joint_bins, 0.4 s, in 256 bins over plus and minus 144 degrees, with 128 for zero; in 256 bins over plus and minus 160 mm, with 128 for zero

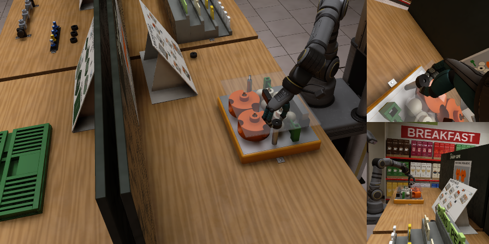R joints -33 1 20 100 -30 56 56, 369 303 139, -3 -1 -100, 99 14 -3, 21, tips 8 22 104, 18 59 105, 3 54 105. Torso joints 394. Base. Camera 756 1114 949, -8 -74 -67, -98 19 -8

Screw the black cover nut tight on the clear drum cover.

120 146 126 105 125 159 161 23 130 129 128 128 128 128 128 128 128 128 128 128 128
